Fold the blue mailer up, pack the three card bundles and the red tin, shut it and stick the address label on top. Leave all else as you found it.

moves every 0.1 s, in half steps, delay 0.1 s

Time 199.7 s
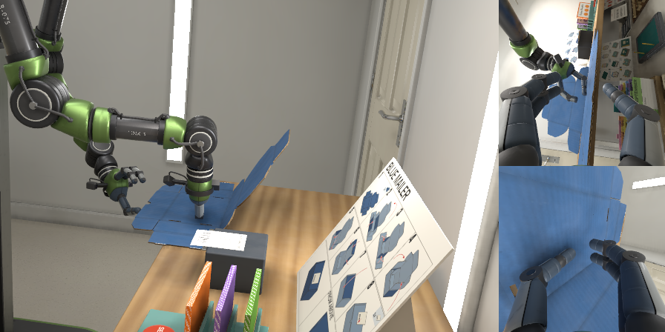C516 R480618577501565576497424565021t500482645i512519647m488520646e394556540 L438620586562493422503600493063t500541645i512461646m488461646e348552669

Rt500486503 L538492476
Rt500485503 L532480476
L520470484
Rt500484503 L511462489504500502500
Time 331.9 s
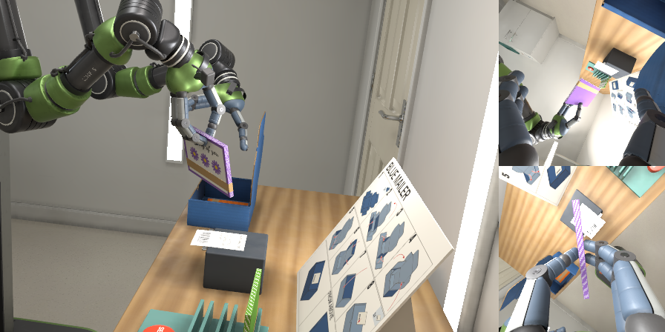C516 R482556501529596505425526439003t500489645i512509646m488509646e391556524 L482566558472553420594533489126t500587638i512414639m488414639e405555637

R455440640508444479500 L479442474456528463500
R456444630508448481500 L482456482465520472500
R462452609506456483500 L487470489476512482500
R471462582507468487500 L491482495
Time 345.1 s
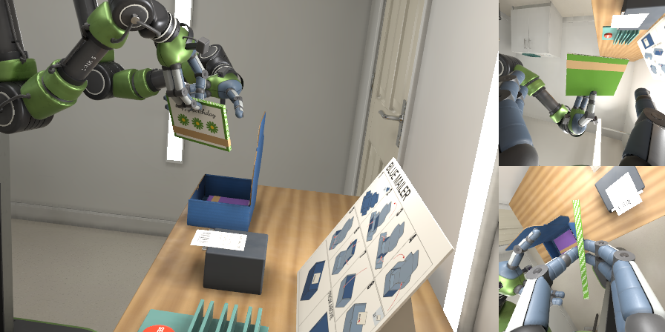C516 R475545526537591520454537419003t500489645i512509647m488509647e387557528 L478554553466535413593500464126t500588638i512414639m488414639e403556638

R480482540
hold
R497496508502496500500
hold
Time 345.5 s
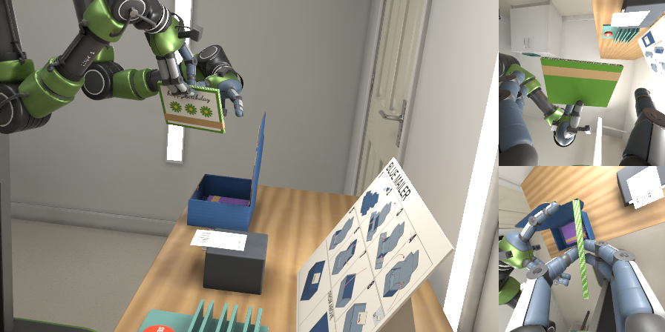C516 R471541535538588526466540415003t500489645i512509647m488509647e385558530 L478554553466534412593500464126t500588638i512414639m488414639e402556638

R498498502
hold
L495498494502500498500
L490498485506502497500
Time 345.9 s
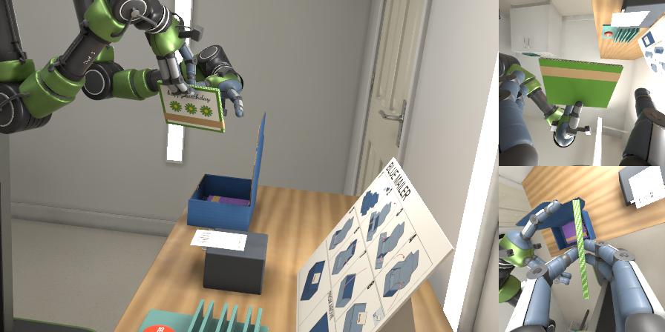C516 R471541536538588527467541415003t500489645i512509647m488509647e386557530 L478554553466534412593500464126t500588638i512414639m488414639e402556638

L485500473508502495500
L482504462508502497500
L481508458
L482508460
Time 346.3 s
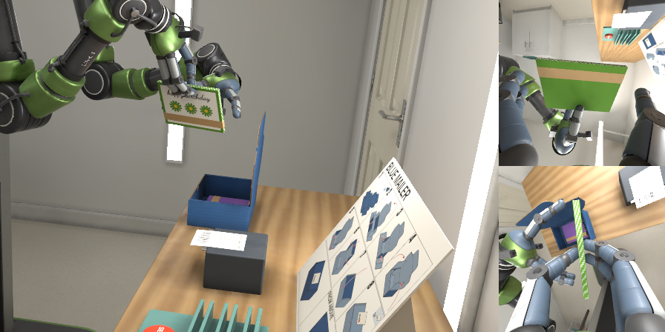C516 R471541536538588527467541415003t500489645i512509647m488509647e386557530 L477554549466538414593499463126t500588638i512414639m488414639e403556637

L485506469
L490502483500500498500
hold
hold
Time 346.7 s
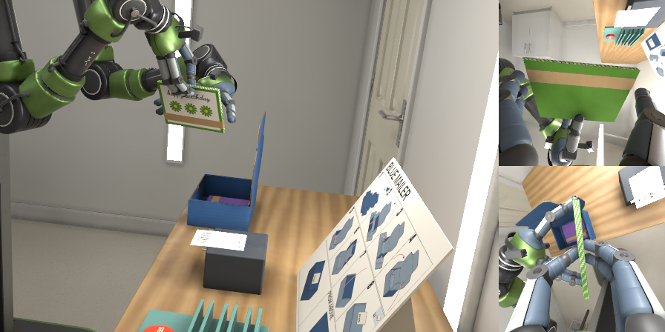C516 R471541536538588527467541415003t500489645i512509647m488509647e386557530 L474556543466539414593500463126t500588638i512414639m488414639e402556636

hold
Lt500493504i500504503m500506503
Lt500492505i500505504m500506504
Li500505503
Lt500494504i500507504m500504503
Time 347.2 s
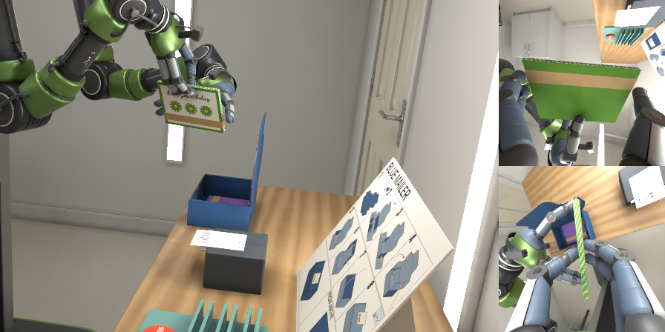C516 R471541536538588527467541415003t500489645i512509647m488509647e386557530 L474556543466539414593499463126t500583641i512416641m488417641e402556636

Lt500494503i500507504m500506503
Lt500497501i500502501m500506503
Lt500494502i500503501m500503501
Lt500487505i500508503m500508503
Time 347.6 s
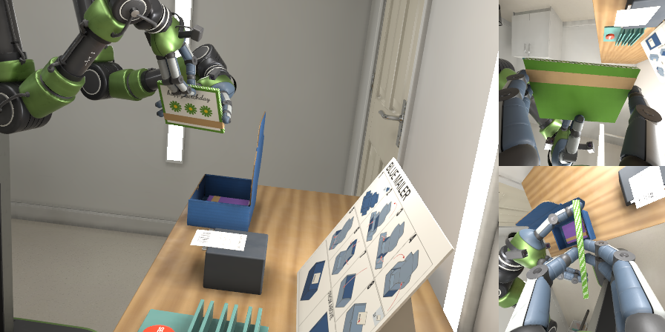C516 R471541536538588527467541415003t500489645i512509647m488509647e386557530 L474556543466539414593499463126t500579644i512420644m488421644e402556636

Lt500480507i500514505m500513505
Lt500479507i500516505m500515505
hold
hold
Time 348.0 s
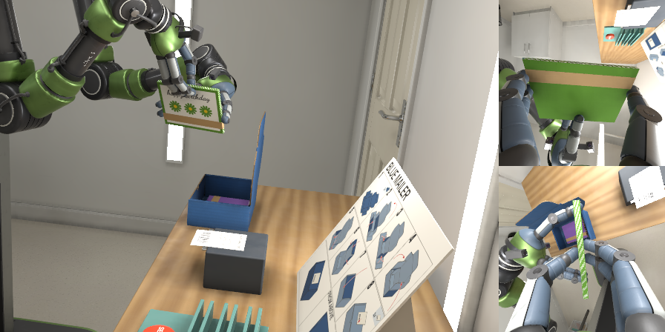C516 R471541536538588527466541415003t500489645i512509647m488509647e386557530 L474556543466539414593499463126t500576645i512421644m488422644e402556636

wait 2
Rt500509496i500492497m500492497
Rt500499500i500499500m500499500
Rt500499500i500502500m500502500
Rt500498500i500503500m500503500
Rt500497500i500504500m500504500
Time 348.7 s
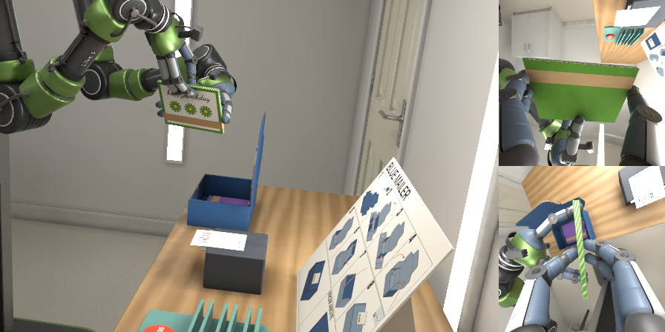C516 R471541536538588527467541415007t500487646i512511647m488511647e386557530 L474556543466539414593499463126t500576645i512421644m488422644e402556636

Rt500492500i500509500m500509500
Rt500484500i500516500m500516500
Rt500478500i500521500m500521500
Rt500477500i500523500m500523500
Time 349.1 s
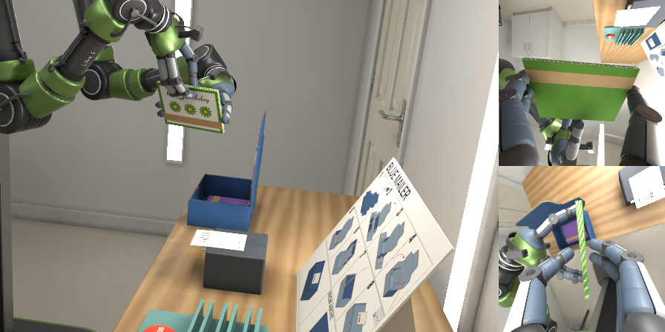C516 R471541536538588527467541415028t500476646i512522647m488521647e386557530 L474556543466539414593499463126t500576645i512421643m488422644e402556636

hold
Ri500510499m500510499
hold
Rt500499500 Lt500481506i500516506
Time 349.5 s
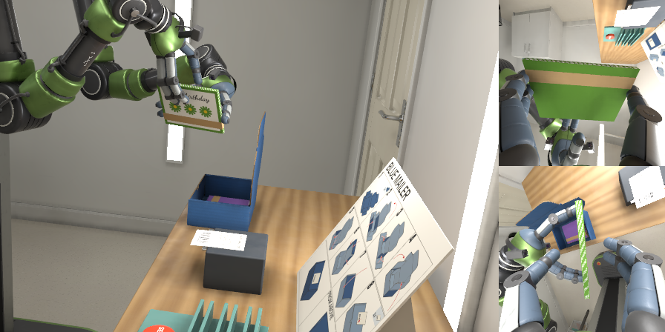C516 R471541536538588527467541415066t500458646i512541647m488540647e386557530 L474556543466539414593499463126t500576645i512421643m488422644e402556636

Rm500501500
R496488496
R493472489
R492464481498498498500
R494470479493498495500
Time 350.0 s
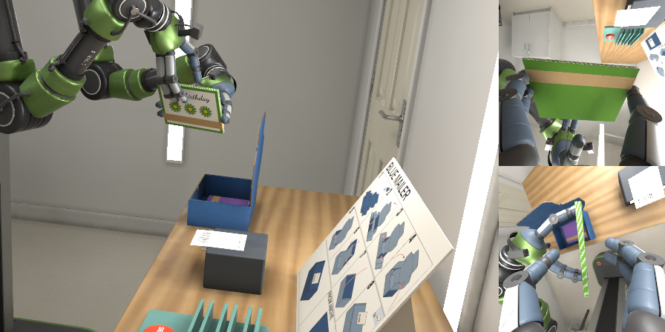C516 R471539535538588527467541415068t500457646i512542646m488542647e387557529 L474556543466539414593499463126t500576645i512421644m488422644e402556636

R499492472485494490500 L498504504504496504500
R504518467472490483500 L501514512511492509500
R509544457459482476500 L505528524522484518500
R514564444446476470500 L510542535533474527500
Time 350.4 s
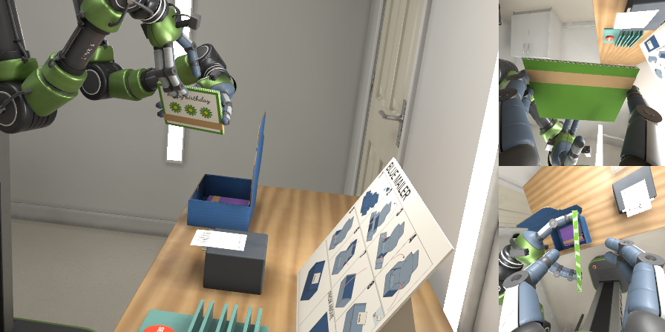C516 R471537530542588522471536411068t500457646i512542646m488542647e389557528 L475557544467540415593502465126t500576645i512421644m488422644e402556636

R517578434438470467500 L513554545542462534500
R516584428432466465500 L515564549548454537500
R516584426430460467500 L514566551552448537500
R516582424430458471500 L514568553552444537500
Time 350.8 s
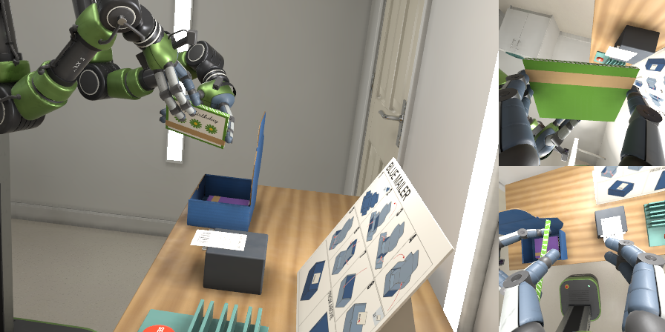C516 R474549519556583501490508401068t500457646i512542646m488542647e381558531 L477565550474553419596524485126t500576645i512421644m488422644e401556636

R514580422431454477500 L514566553552440533500
R512580422430450482500 L514564551552436531500
R509576421430446485500 L511562549551434527500
R507574421430442489500 L511562549549432523500
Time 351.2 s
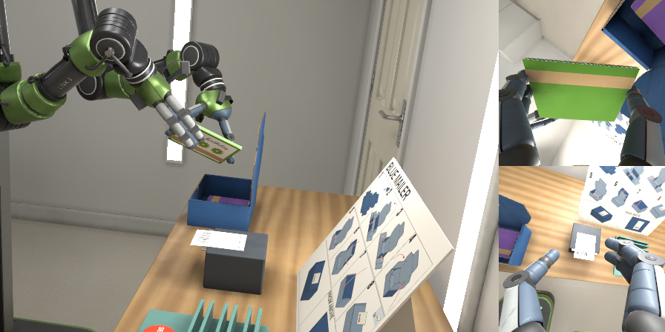C516 R477563505569571487514469406068t500457646i512542646m488542647e375559533 L480577559487571431587542526126t500576645i512421644m488422644e401556635

R505570419433438495500 L511560549548432519500
R505568419436436501500 L511560549550430515500
R503564419440434506500 L515558549549430511500
R501560419443432512500 L519556548551430505500
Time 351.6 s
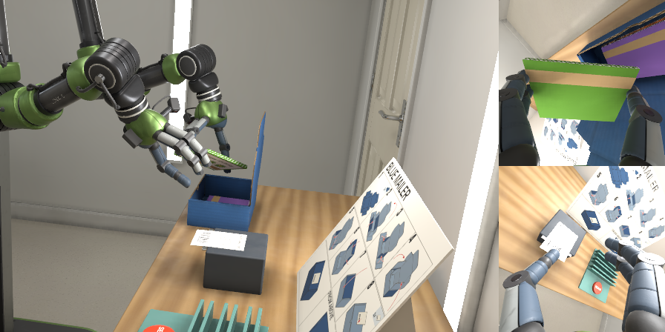C516 R479575491577562487540436434068t500457646i512542646m488542647e376559532 L482588567501587451563538568126t500576645i512421644m488422644e402555631

R499556420447430516500 L523552548550432501500
R499552420450428520500 L527546545548438497500
R497550420452426523500 L526536539542448495500t500482506i500517506m500515506
R496546422452426525500 L524526532532460497500
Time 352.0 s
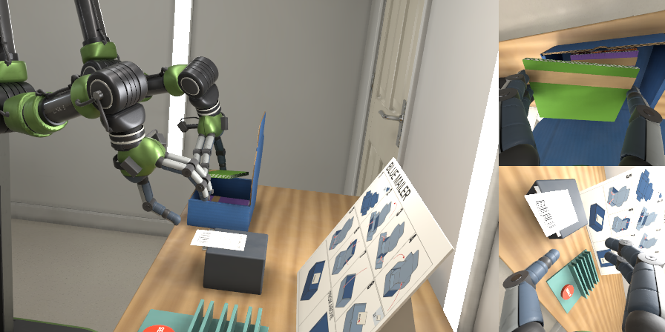C516 R480585478576565498563426477068t500457646i512542646m488542647e382558526 L486598576513597480529515594126t500576645i512421644m488422644e407552624

R494544422455426527500 L515514523522474498500
R494540424457426529500 L507506513
R494538426459426533500
R494536426461426534500
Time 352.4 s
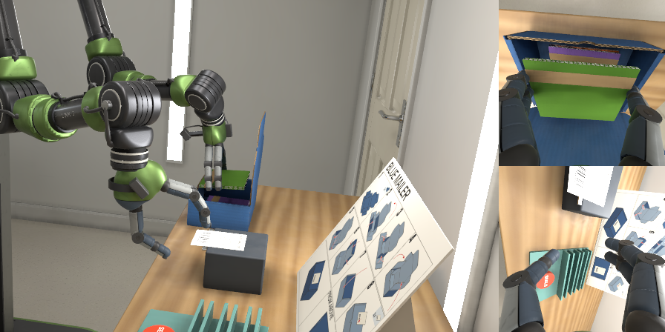C516 R479593464563577510573436526068t500457646i512542646m488542647e391555518 L490601580517599498512500599126t500576645i512422644m488422644e412549620

R492536428464426536500
R492534428464426536500
R492532430466426538500
R493530432466426538500
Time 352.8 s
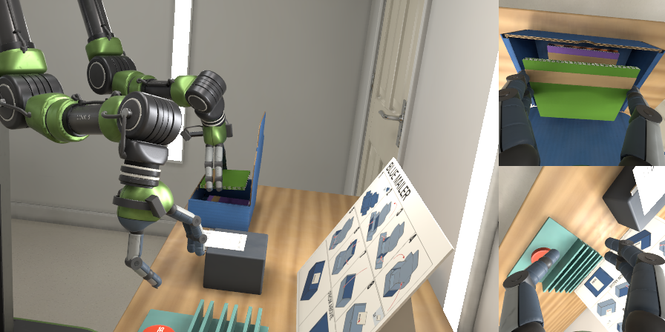C516 R477600452541590515563460567068t500457646i512542646m488542647e399550511 L490601580517599498511500599126t500577645i512422644m488422645e412549620

R493528434468428538500
R494526440470430537500
R495520450473440533500
R496514462481452524500
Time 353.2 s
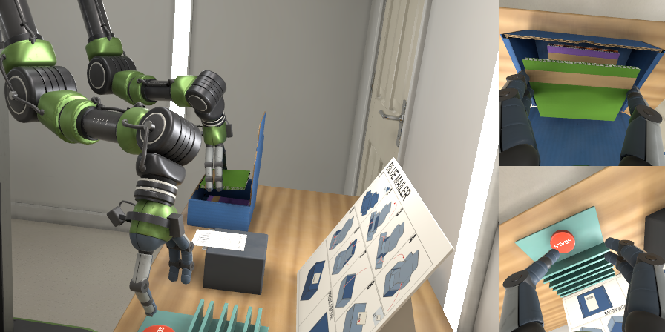C516 R476606440514598510534485593068t500457646i512542646m488542647e406545506 L490602580517599498511500599126t500577645i512422644m488422645e412549620

R497508476486468516500
hold
hold
hold
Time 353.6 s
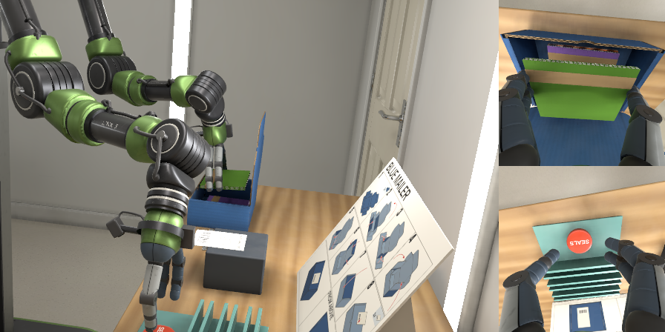C516 R475608435501600503514497599068t500457646i512542646m488542647e409543504 L490602580517599498511500599126t500577645i512422644m488422645e412549620

R498498502500500500500
hold
R498498502
R498500502 L498500502
R500514502 L500514502500500504500t500482506i500518506m500514505
R500528500 L500532502501500508500
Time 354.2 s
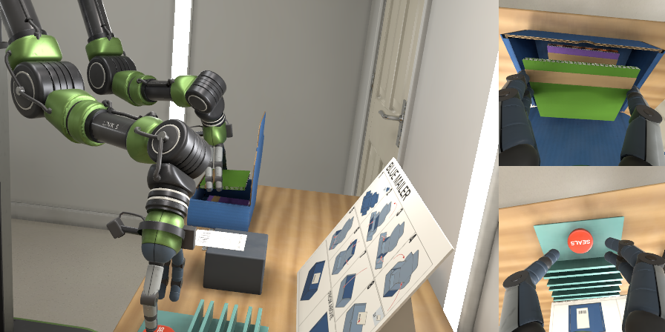C516 R475609434500600502513498599068t500457646i512542646m488542647e409543504 L490602580517599498511500599126t500577645i512422644m488422645e412549620

R500538500 L504552502502500514500
R500540498 L504564502502500516500
R500538500 L504560502502500516500
R498534502 L502550502
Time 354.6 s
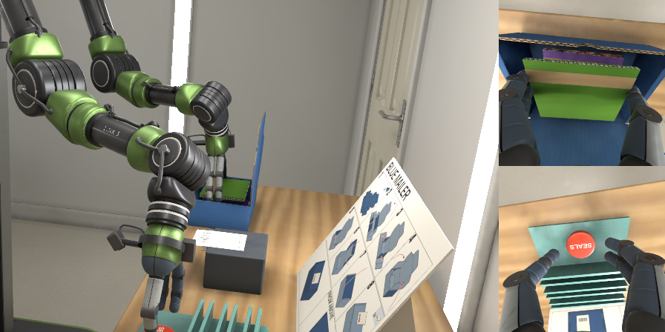C516 R475614434500600503513497599068t500457646i512542646m488542647e411541503 L491609580510599499511500599126t500577645i512422644m488422644e416547618

R498522502 L500538502499500506500
L498530502
R498500502 L496520502
hold
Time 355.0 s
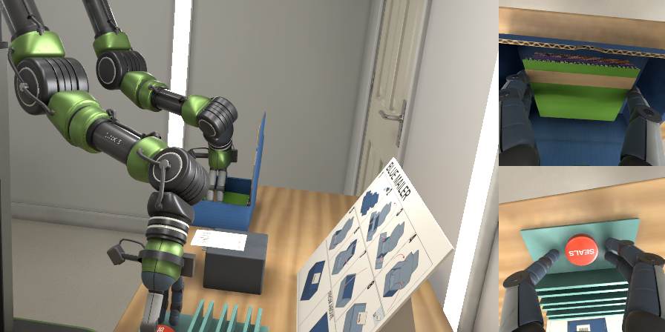C516 R475619434500600502513498599068t500457646i512542646m488542647e412540502 L491617580505600500511500599126t500577645i512422644m488422644e419545616

hold
hold
Rt500504500i500496500m500496500 Lt500487505i500514505m500511504
Rt500505500i500495500m500495500 L498494502t500496502i500504502m500503502
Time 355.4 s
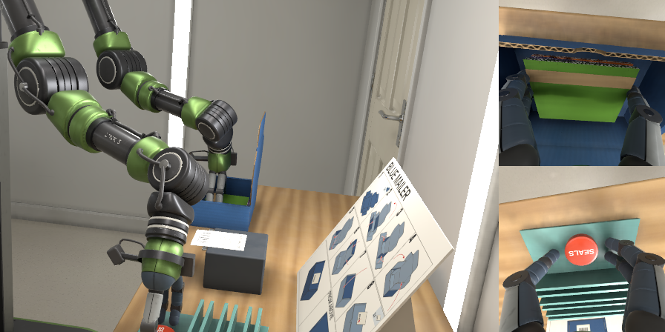C516 R475619434500600502513498599068t500457646i512542646m488542647e412540502 L491618580505600499511500599126t500577645i512422644m488422644e419545616

R498498502i500495500m500495500 L498476502500500496500t500501500i500499500m500499500
Rt500505500i500495500m500495500 L496454502499500490500t500501499i500497499m500498499
Rt500505500i500495500m500495500 L494428503498500484500t500503498i500497498m500497498
Rt500505500i500495500m500495500 L492416503498500482500t500509494i500492494m500492494
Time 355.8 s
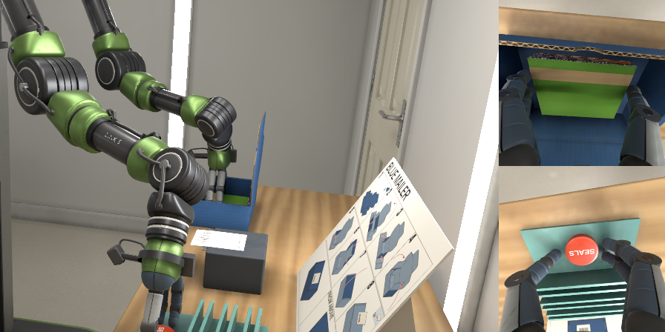C516 R475619434500600502513498599060t500460646i512537646m488537647e412540502 L491615580507600499511500599126t500578644i512421644m488421644e418546617

Rt500505500i500495500m500495500 L497422508490500483500i500495496m500493495
R496494502t500505500i500495500m500495500 L505436513483500488500t500506496i500496497
R498478502t500505500i500495500m500495500 L517446526465496494500
R498460504t500505500i500495500m500495500 L526448537450492501500
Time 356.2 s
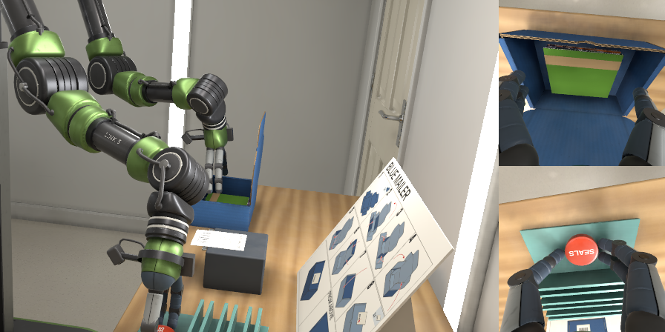C516 R475619434500600502513498599049t500465646i512531646m488531647e412540502 L491603581517598494512504599126t500586639i512415639m488414639e412550621

R504446514t500505500i500495500m500495500 L526446552434484507500
R505446532500500502500t500505500i500495500m500495500 L523442562425480512500
R514444559500502504500t500505500i500495500m500495500 L518444569419474517500m500501500
R523442586501502506500t500505500i500495500m500495500 L514446573420474519500
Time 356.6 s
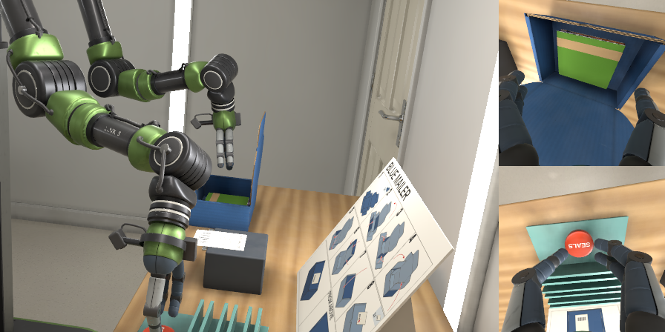C516 R476612436500600502513498599038t500471646i512526646m488526647e410542504 L495594587516592464503536593126t500587638i512414639m488413639e410553631

R532438613499502506500t500505500i500495500m500495500 L510448575420472521500
R535434633t500505500i500495500m500495500 L508450576420472521500
R536432643t500505500i500495500m500495500 L510450575418470521500
R532434647t500505500i500495500m500495500 L512450575420468523500
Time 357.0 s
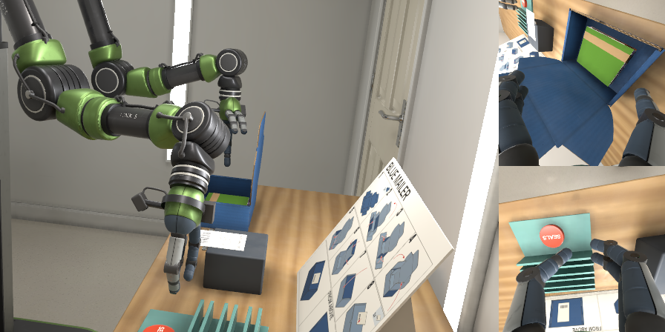C516 R481602452497600502514499599026t500477646i512520646m488520647e410546513 L497585598515568428484573566126t500587638i512414639m488414639e409555642

R530440650500500500500t500505500i500495500m500495500 L522454570422466527500
R529450652500500498500t500505500i500495500m500495500 L531458565427464530500
R527464656500500496500t500505500i500495500m500495500 L540464556431466534500
R525478658501498494500t500505500i500495500m500495500 L541470548439468535500
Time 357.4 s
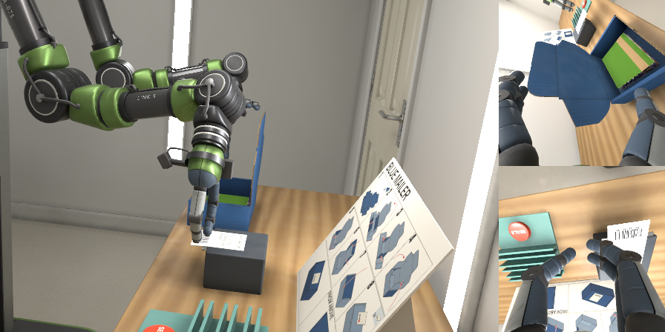C516 R486592477498600501514500599015t500483646i512515647m488515647e409548523 L501577609524534409463590523126t500587638i512414639m488414639e409555650

R523490660501496494500t500505500i500495500m500495500 L536476538451474529500
R520498661501494492500t500505500i500495500m500495500 L527482527464482522500
R518504661501494492500t500505500i500495500m500494500 L516490516479490512500
R514510661503494490500t500505500i500495500m500495500
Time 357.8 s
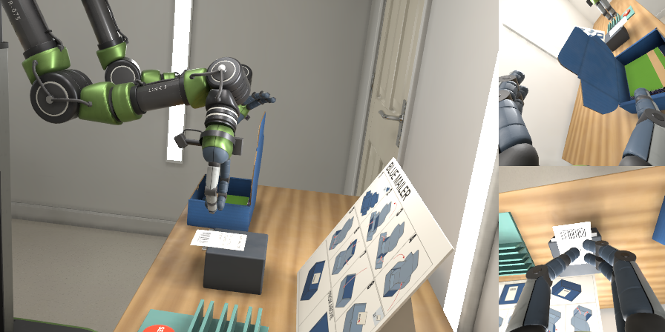C516 R491590503501600500513500599003t500489646i512509647m488509647e408550532 L508572616535510407446583489126t500587638i512414639m488414639e413553654

R512514662503494490500t500502499i500498499m500498499
R512516662503494488500t500507497i500494498m500494498 L498498498
R510516662503494488500t500511495i500491496m500491496
R505518660503494488500t500512494i500491496m500490496
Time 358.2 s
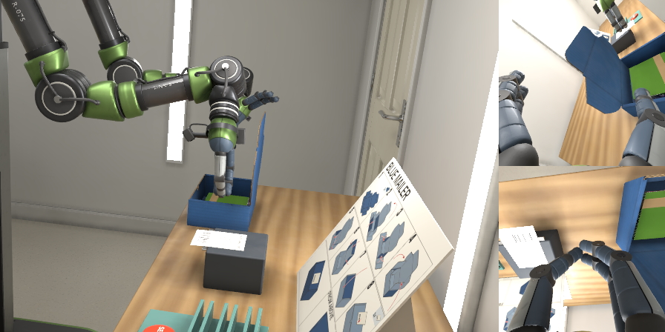C516 R493592530507600501509499600000t500493645i512505646m488505646e406551541 L509572617536507407444582485126t500587638i512414639m488414639e414553655

R501522661503496490500t500508496i500494497m500494497
R499524659503498490500t500501500i500499500m500499500
R494526651501502492500t500500501i500500501
R489524640499504494500m500499500
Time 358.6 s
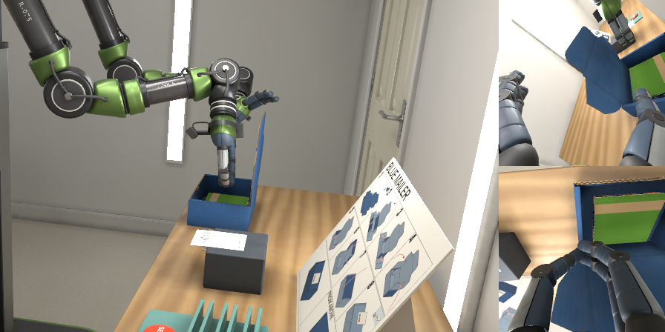C516 R495595557514599502507498600000t500496644i512503645m488503646e406551549 L509572617536507407444582485126t500587638i512414639m488414639e413553654

R486518612500506498500i500499499
R487510584500506500500i500498499
R489506547
Rt500502499
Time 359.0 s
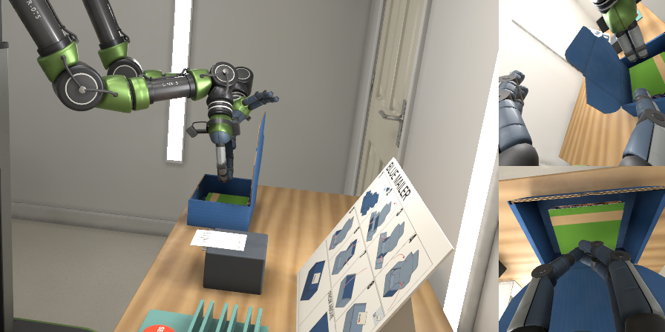C516 R493599578516599500510498600000t500495645i512504646m488504646e408548558 L509572617536507407444582485126t500587638i512414639m488414639e413553654

R496500504
hold
hold
hold
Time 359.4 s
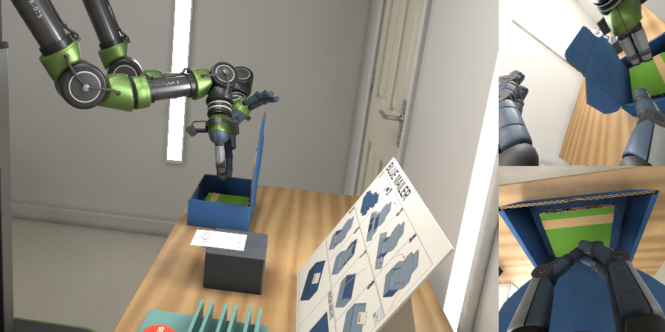C516 R493599581516599500510498599000t500495645i512504646m488504646e408547559 L509572617536507407444582485126t500587638i512414639m488414639e413553654

hold
hold
R497500494 L498498496
L497498494
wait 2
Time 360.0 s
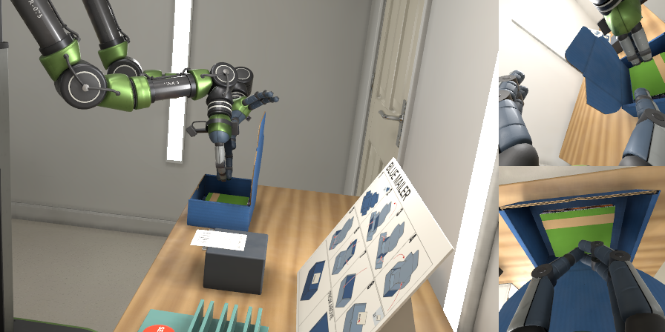C516 R493599580516599500510498599000t500495645i512504646m488504646e408548559 L509572617536507407444582485126t500587638i512414639m488414639e413553654

hold
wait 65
R501498474502498500500m500499499 Lt500496503i500503502m500502502
R504500445502496502500t500492501i500508501m500508501 Lt500488507i500511507m500510507
R506498403504496504500t500479502i500519502m500525502 Lt500488507m500511507
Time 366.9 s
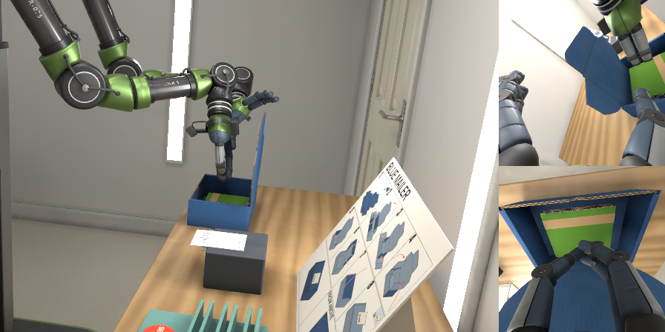C516 R493599580516599501510498599000t500495645i512504646m488504646e408548558 L509572617536507407444582485126t500586639i512415639m488414639e413553654

R506494371505496506500t500468501i500531501m500531501 Lt500488505i500511506m500512506
R503490347505500508500 Lt500489502i500511503m500513503
R498486335503502512500t500479499i500522499m500520499 Lt500487500i500511501m500512501
R494482330503504512500t500489499i500513499m500512499 Lt500488500i500513500m500512500
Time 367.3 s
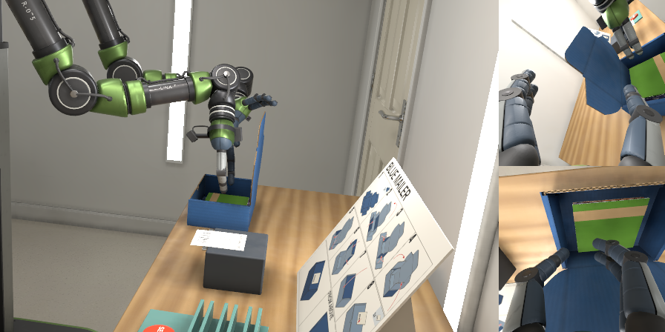C516 R494599561513599504508495600044t500468647i512528648m488530648e406550550 L509572617536507407444582485126t500572646i512427646m488428646e413553654

R492482330504506514500 Lt500489500i500511500m500511500
R488482330503508512500 Lt500488500i500511500m500511500
R486482331503508512500 Lt500488500i500512500m500512500
R483484329503508510500 Lt500489500i500512500m500511500
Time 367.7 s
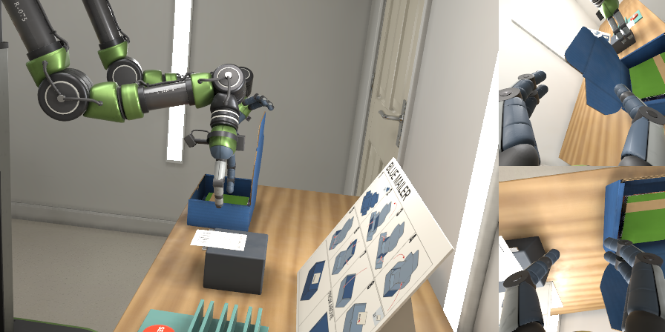C516 R493596533505600506511493599067t500457646i512541647m488541647e407551541 L509572617536507407444582485098t500557646i512442647m488442647e413553654

R481486329503506508500 Lt500489500i500512500m500511500
R477492329503506508500 Lt500500499i500505500m500505500
R473498330503506506500 Lt500496500i500503500m500503500
R472502332502504504500 Lt500497500i500503500m500503500
